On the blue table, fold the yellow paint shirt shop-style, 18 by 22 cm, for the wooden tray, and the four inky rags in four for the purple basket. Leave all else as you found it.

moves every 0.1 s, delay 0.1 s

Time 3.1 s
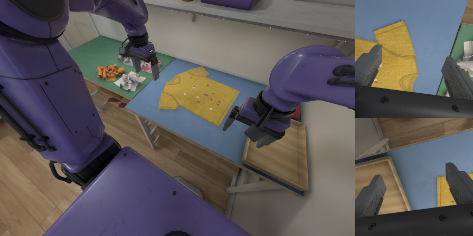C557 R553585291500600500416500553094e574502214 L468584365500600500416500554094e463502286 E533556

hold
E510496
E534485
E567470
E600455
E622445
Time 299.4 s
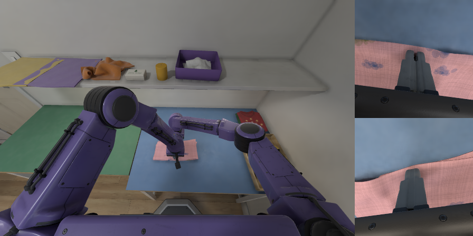C550 R500678344500600494600500497018e567594306 L500678320501600506400500503035e464548299 E500550

R501494503502500499513 L500492498496500500500e481501507
R500496502504500500500 L499495498496500500500e481505508
R499499501504500500500 L499500499495500500500e486507507
R500503501 L499503500e492508505
R500505501 L500506500e498507503
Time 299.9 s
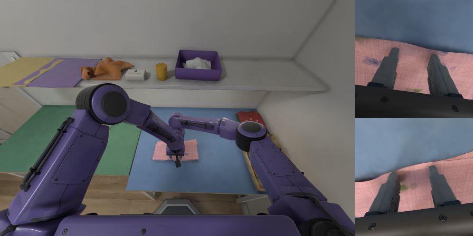C551 R501676345500600498600500497046e568593306 L500676319500600501400500503046e458550302 E500550

R500508500 L501508499e501507502
R500508499 L501508500
R500506499 L500506500
L500504500
hold
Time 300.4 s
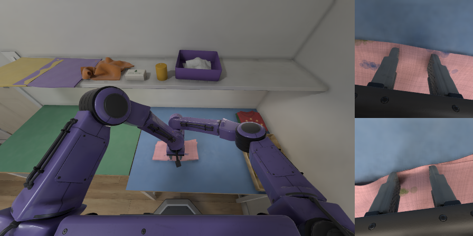C550 R501678346500600499600500497046e568593306 L500678319500600500400500502046e458552303 E500550

hold
R500505499500500500490 L500502500500500500490
R500505499500500500490 L500502500500500500490
R500506499500500500490 L499502500500500500490
R500506500499500500490 L499503500500500500490
R501506500499500500490 L499503500500500500490
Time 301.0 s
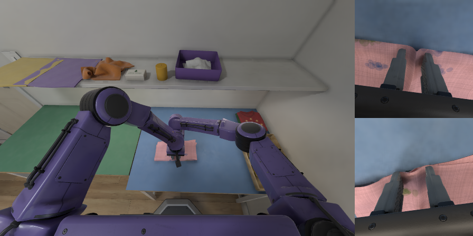C550 R501678346500600499600500497027e568593306 L500678320500600501400500502027e459552303 E500550

R501506500499500500490 L499503500500500500490
R501506500499500500490 L499503501499500500492
R501506500499500500490 L499503501499500501492
R501506500499500500491 L499503501499500501495
R501506500500500500494 L499504500500500501495
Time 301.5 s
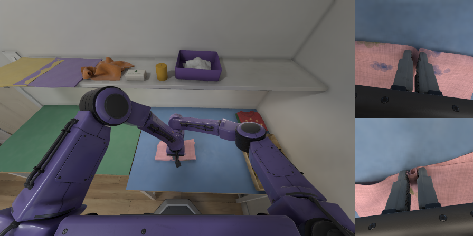C550 R501678346500600499600500497012e568593306 L500678320500600501400500502004e459552303 E500550

R501506500500500500494 L500503500
R501506500500500500495
L500503500499500500500
hold
hold
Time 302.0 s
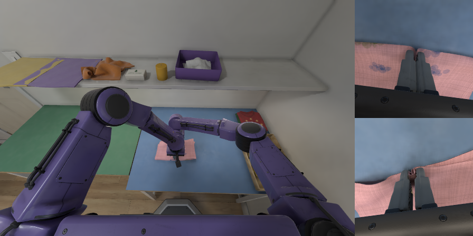C550 R501678346500600499600500497011e568593306 L500678320500600501400500502004e459552303 E500550

hold
R501507500
hold
R501506500 L499504500
hold
L499503500
hold
R501507500
hold
R501506500
hold
L500504500
hold
R501507500 L500503500
hold
R501506500
hold
hold
L499504500
hold
R501507500 L499503500
hold
R501506500
hold
L500504500
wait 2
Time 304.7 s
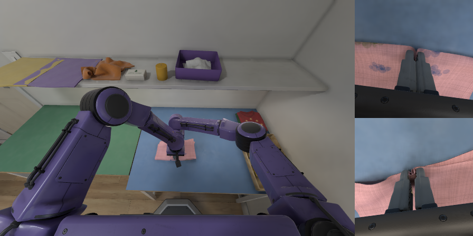C550 R501678346500600499600500497011e568593306 L500678320500600501400500502004e459552303 E500550

L500503500
R501507500
hold
R501506500
hold
L499504500
hold
hold
L500503500
R501507500
hold
R501506500
hold
L499504500
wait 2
R501497498499500499500 L499495499
R501487496 L499485497500501500500
R500473494498500500500 L499470494
R499459491498501500500e511477504 L499458490501502500500
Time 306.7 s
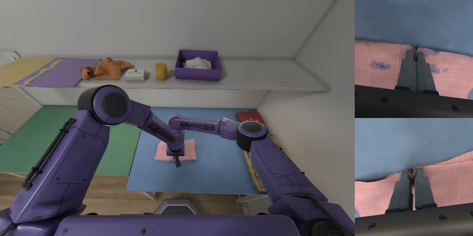C551 R501675344500600498600500497011e569590306 L500674318500600501400500503004e458548300 E500550

R500452486498503501500e516475503 L499452485502503500500
R500451482498505501500e518473502 L498451483502505501500
R502451481498507502500e520472501 L497452482502507502500
R504453481498508502500e522472499 L496453482502509502500
R506459484498511504500e524476497 L495459485503511503500
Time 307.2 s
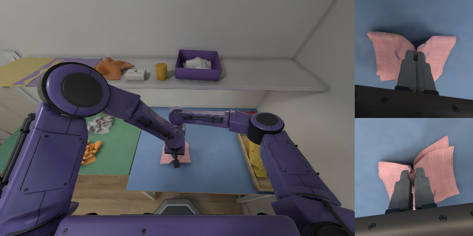C551 R501655338498600497599502490011e577580307 L499655312499600504401499510004e453532293 E500550

R508467488499515505500e526481495 L495467489503514505500
R509476493500518506500e525487494 L495477496504517506500
R511484498502520507500e526491493 L496485503504519507500
R512489501503521507500e527495491 L495490508505520508500
R512492502504521508500 L495492510505521508500
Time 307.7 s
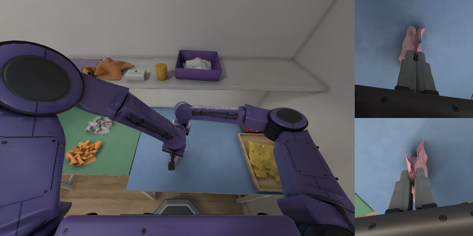C551 R505646335489599500594510467011e587574305 L497645311493599510406490532004e451525288 E500550

R513493502504521508500 L495493511505521508500e500499498
R513493503504521508500 L495493512505521507500e499500500
R514494503504520508500 L495494514505521507500
R514495504504521508500 L496495516505520507500
R513496504504521508500 L496496517505520508500
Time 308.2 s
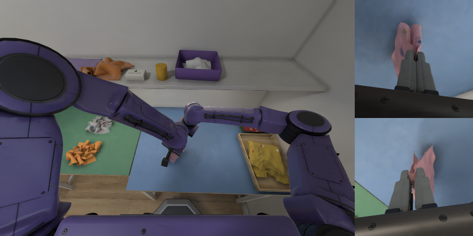C551 R510643336479597510579523443011e598573300 L495643316487597520421478557004e451524287 E500550

R513497504504521508500 L497497517505520508500
R512498504504520508500 L497498517506521508500
R511498505505520507500e518503489 L498498517506521507500
R509499505506520506500 L500499517507520506500e503501500
R508499506508520505500 L501499518509519504500
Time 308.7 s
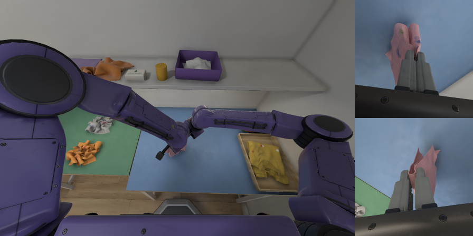C551 R515642339474593525554535424011e605573296 L494642324485593533445465575004e453525287 E500550

R508500506509520504500 L501500519510519503500
R508500507510520503500 L501500520510520503500
R509501507511520503500 L502500521510520503500
R509501507511520503500 L502501523511519503500
R508502508511520503500 L503502524511519503500e504503502
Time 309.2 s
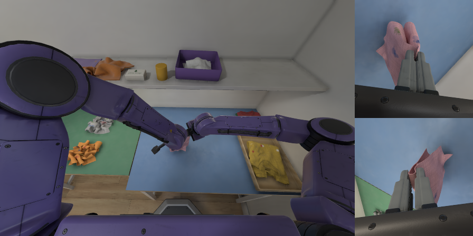C551 R518642341478588542532547418011e608573294 L495642331491588547466453581004e455524286 E500550

R508503508510520503500 L503503525511519502500
R507504507510520503500 L504503525510520502500
R507504508511520503500 L503504526510519502500
R507504508511520503500e492511505 L504504527511519503500
R507504508510520503500e490513506 L504505527511519503500
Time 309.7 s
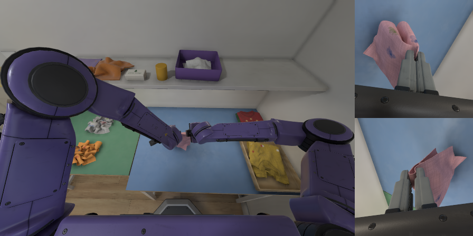C551 R522644344489580559507560420011e606576295 L496643342503580560489441580004e455527289 E500550

R505504506509517502500 L504505523509516502500
R504504505507513502500 L502504518507513502500
R502503503504508501500 L501502510
R501501501
hold
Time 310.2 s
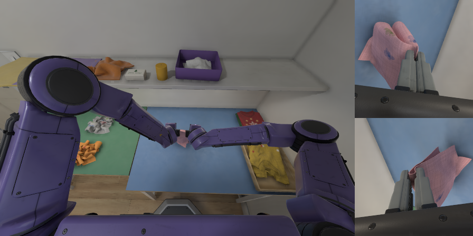C551 R523645346498574567492566426010e603579297 L497644348511575566504434575004e452531293 E500550

hold
L500500501
hold
hold
R499501499500501503500 L499498499500501503500
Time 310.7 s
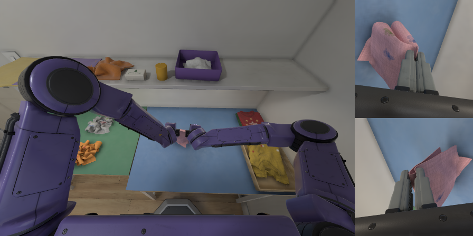C551 R523645346498574567491566426010e603579297 L497644348511574566504433575004e452532293 E500550

R498502498499502507500 L499495499500502507500
R496504496499503512500 L498492499499504512500e517489488
R495504495499503516500 L497490499498504516500e516490488
R493505494498504518500 L497489499498505518500e512492490
R492505494498504519500 L496489498498505519500e508495493
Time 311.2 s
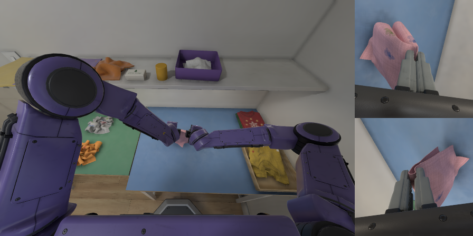C551 R521646345489574566478563425010e606581294 L496642348502576565518436575004e457528290 E500550

R490504494498504519500 L496488498498505520500e503497497
R489504494499504519500 L496488498498505520500e500499500
R488503494499504520500 L496487498498505520500e502499499
R488503494498504520500 L495488498498505520500
R487502494498504520500 L496487499498505520500
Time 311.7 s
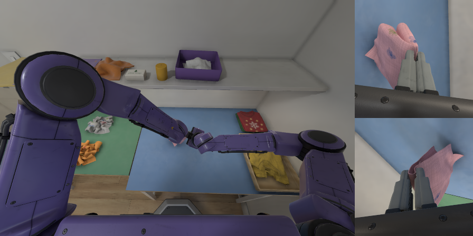C551 R517648343473571565458552426010e611586290 L494637347486576563539446575004e458528288 E500550

R486500494498504519500 L496487499498505520500e507501498
R486500494499504519500 L496487499498505520500e502504502
R485500494499504519500 L495487499498505520500e502505503
R484499495499505520500 L495487499498505520500e502505504
R483498495499505520500 L496486499498505520500e502506505
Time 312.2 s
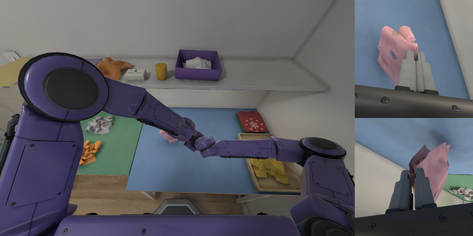C551 R511648340458562566440535428010e613591287 L492631347468571562559464572004e460528288 E500550

R483497495498504520500 L497486499498505520500e504506504
R483496495499504519500 L496486499498505520500e504506504
R484496496499504517500 L496487499498504518500e504507504
R482495495499503516500e498532485 L497489499499504516500e504506503
R482495495499502515500e496553470 L498489500499504514500e506504501
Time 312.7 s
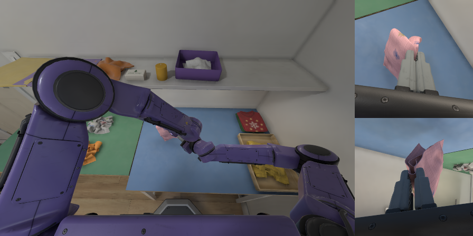C551 R504647338448553567430519431010e613599284 L491626347456564563570481569004e461531290 E500550

R484494496499503514500e491573452 L498490500499504514500e505504501
R487494497500503514500e482581439 L497490499499503514500e503506503
R491495499500504513500e474575435 L497490499499503514500e502507505
R494496500500505511500e471561441 L498491499499503512500e501507505
R496498501500504509500e474543454 L498492500499502510500e500505504
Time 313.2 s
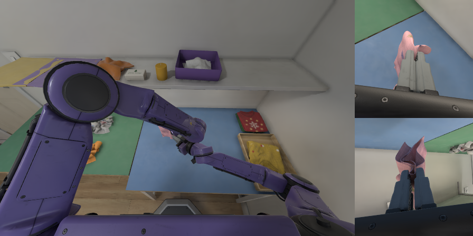C551 R498644337441543568425503434010e606626264 L490622347447555564576497565004e462533291 E500550

R498499501e482525471
Re490512485
R500500501500501501500
R500500500
hold
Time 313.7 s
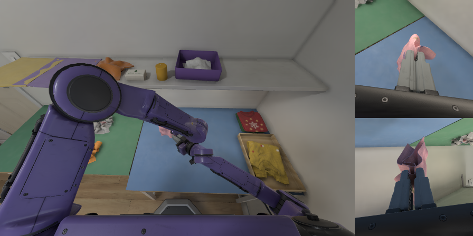C551 R498644337441541569424500435010e601633256 L490621347445553564576500565004e462534292 E500550

hold
hold
hold
hold
hold
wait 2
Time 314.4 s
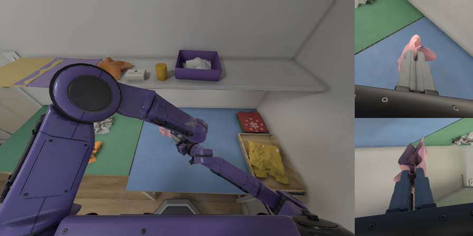C551 R498644337441541570424500435010e601633256 L490621347445553564576500565004e462534292 E500550

hold
hold
hold
hold
hold
hold
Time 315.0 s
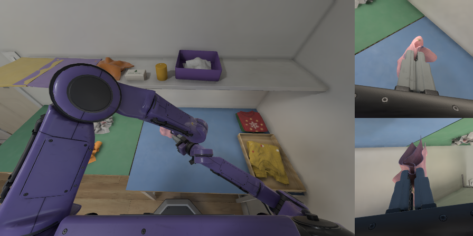C551 R498644337441541570424500435010e601633256 L490621347445553564576500565004e462534292 E500550

hold
hold
hold
hold
hold
hold
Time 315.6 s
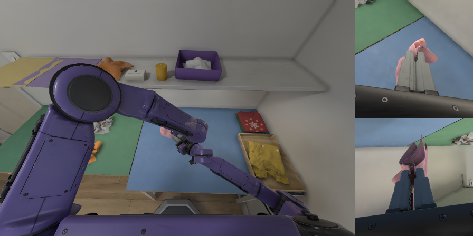C551 R498644337441541570424500435010e601633256 L490621347445553564576500565004e462534292 E500550

hold
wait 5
R500500500500500500540
R500500500500500500540
R500500500500500500540
R500499500500500500517
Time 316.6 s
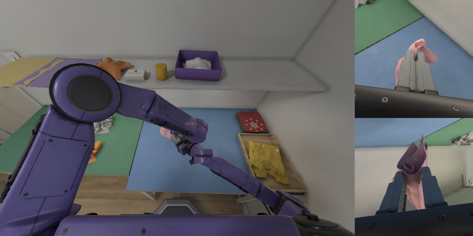C551 R498644337441541569424500435051e601633256 L490621347445553564576500565004e462534292 E500550

hold
hold
R499500500
R498501501
R497502503
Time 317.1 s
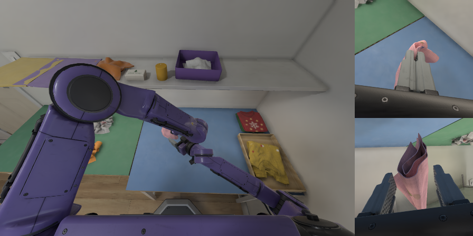C551 R498644337441541569424500435060e601633256 L490621347445553564576500565004e462534292 E500550

R496503505
R496503505
hold
R498501502
hold
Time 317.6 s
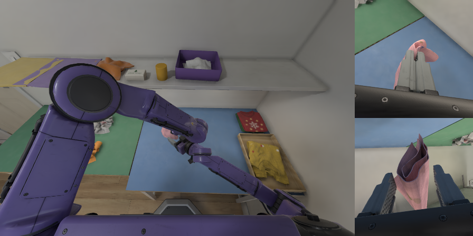C551 R496645339441541569424500435060e600634257 L490621347445553564576500565004e462534292 E500550

hold
hold
R500500500500500500460
R500500500500500500460
R500500500500500500460
R500500500500500500490
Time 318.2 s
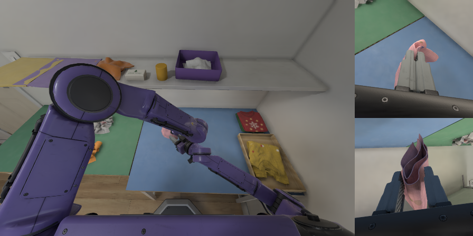C551 R496645339441541569424500435008e600634257 L490621347445553564576500565004e462534292 E500550

R500500500500500500495
hold
hold
hold
hold
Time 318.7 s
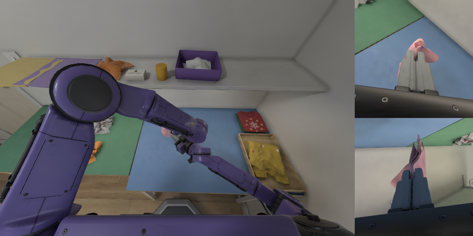C551 R496645339441541569424500435006e600634257 L490621347445553564576500565004e462534292 E500550

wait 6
R504501500501499496500 L501502500501500497500
R508502501501498492500 L501504500501499493500
R513504503502497487500 L502507501502498487500
R517505504502497484500 L503509501502496483500
R519505506502496481500 L503511501503496480500
R520504505502496480500 L504511501503495480500e480501506
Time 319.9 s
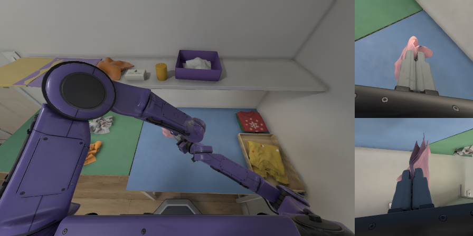C551 R501647340446549569427514433006e603630261 L491624347453560564572486567004e458533293 E500550

R520503506502496479500 L504511501503496479500
R520502506503496479500 L504511501503496479500
R520501506503496479500 L504511501503496479500
R519500506503496480500 L504511501503495479500
R518499506502496480500 L504510501503495479500
